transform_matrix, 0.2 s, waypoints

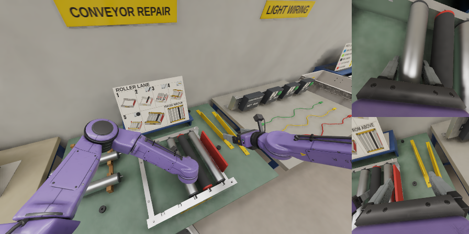R 513 -276 217, 72 26 -64, 34 -94 0, 94. L 441 -1 47, 56 17 -81, 41 -91 9, 59. Base. Camera 132 3 684, 72 3 -69, 4 -100 0
right matrix: 0.602 0.342 0.721 0.513 0.222 -0.940 0.260 -0.276 0.767 0.004 -0.642 0.217; gripper: 0.094
left matrix: 0.719 0.407 0.564 0.441 0.382 -0.909 0.169 -0.001 0.581 0.093 -0.808 0.047; gripper: 0.059
base: 0.000 0.000 0.000

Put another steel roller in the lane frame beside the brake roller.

right matrix: 0.602 0.342 0.721 0.513 0.223 -0.940 0.260 -0.276 0.767 0.004 -0.642 0.217
left matrix: 0.718 0.407 0.565 0.441 0.381 -0.909 0.171 0.000 0.583 0.093 -0.807 0.062
